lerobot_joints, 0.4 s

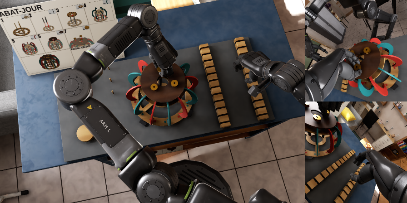R joints 92 4 -91 77 84 -53 13, 491 155 211, 0 0 -100, 47 88 0, 36, tips 15 22 124, 23 72 125, 6 72 125, -10 40 66, -21 39 60. L joints 112 76 -116 87 132 -91 -101, 363 415 206, 0 0 -100, 33 94 0, 16, tips 17 -32 124, 24 -62 125, 6 -63 125, -10 -43 56, -22 -41 51. Torso joints 323. Base. Camera 21 234 1165, 22 14 -96, 51 -86 -1
{"right_j1.pos": 92.2, "right_j2.pos": 4.5, "right_j3.pos": -90.8, "right_j4.pos": 76.8, "right_j5.pos": 83.8, "right_j6.pos": -53.2, "right_j7.pos": 12.6, "right_grip.pos": 37, "right_thumb_x.pos": 14.8, "right_thumb_y.pos": 21.5, "right_thumb_z.pos": 124.2, "right_index_x.pos": 23.5, "right_index_y.pos": 72.3, "right_index_z.pos": 125.1, "right_middle_x.pos": 6.4, "right_middle_y.pos": 72.1, "right_middle_z.pos": 124.8, "right_ring_x.pos": -10.1, "right_ring_y.pos": 40.3, "right_ring_z.pos": 66.1, "right_little_x.pos": -21.2, "right_little_y.pos": 39.0, "right_little_z.pos": 59.7, "left_j1.pos": 111.9, "left_j2.pos": 75.9, "left_j3.pos": -115.9, "left_j4.pos": 86.7, "left_j5.pos": 131.6, "left_j6.pos": -91.3, "left_j7.pos": -101.2, "left_grip.pos": 16, "left_thumb_x.pos": 16.9, "left_thumb_y.pos": -31.5, "left_thumb_z.pos": 123.8, "left_index_x.pos": 24.3, "left_index_y.pos": -61.6, "left_index_z.pos": 124.9, "left_middle_x.pos": 6.1, "left_middle_y.pos": -62.6, "left_middle_z.pos": 124.6, "left_ring_x.pos": -9.8, "left_ring_y.pos": -43.3, "left_ring_z.pos": 55.9, "left_little_x.pos": -21.8, "left_little_y.pos": -41.4, "left_little_z.pos": 51.0, "t1.pos": 323.1, "forward.pos": 0.0, "left.pos": 0.0, "turn_left.pos": 0.0}

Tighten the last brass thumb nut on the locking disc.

{"right_j1.pos": 92.2, "right_j2.pos": 4.5, "right_j3.pos": -90.8, "right_j4.pos": 76.7, "right_j5.pos": 83.9, "right_j6.pos": -53.2, "right_j7.pos": 12.5, "right_grip.pos": 37, "right_thumb_x.pos": 15.0, "right_thumb_y.pos": 21.6, "right_thumb_z.pos": 124.9, "right_index_x.pos": 23.5, "right_index_y.pos": 72.7, "right_index_z.pos": 125.8, "right_middle_x.pos": 6.5, "right_middle_y.pos": 72.8, "right_middle_z.pos": 124.8, "right_ring_x.pos": -10.1, "right_ring_y.pos": 40.5, "right_ring_z.pos": 66.0, "right_little_x.pos": -21.0, "right_little_y.pos": 39.0, "right_little_z.pos": 59.8, "left_j1.pos": 111.5, "left_j2.pos": 75.8, "left_j3.pos": -116.1, "left_j4.pos": 86.7, "left_j5.pos": 131.5, "left_j6.pos": -91.1, "left_j7.pos": -101.6, "left_grip.pos": 18, "left_thumb_x.pos": 16.3, "left_thumb_y.pos": -30.2, "left_thumb_z.pos": 123.8, "left_index_x.pos": 24.4, "left_index_y.pos": -63.0, "left_index_z.pos": 124.9, "left_middle_x.pos": 6.1, "left_middle_y.pos": -64.5, "left_middle_z.pos": 124.6, "left_ring_x.pos": -9.9, "left_ring_y.pos": -43.5, "left_ring_z.pos": 55.7, "left_little_x.pos": -21.0, "left_little_y.pos": -41.4, "left_little_z.pos": 51.7, "t1.pos": 322.9, "forward.pos": 0.0, "left.pos": 0.0, "turn_left.pos": 0.0}
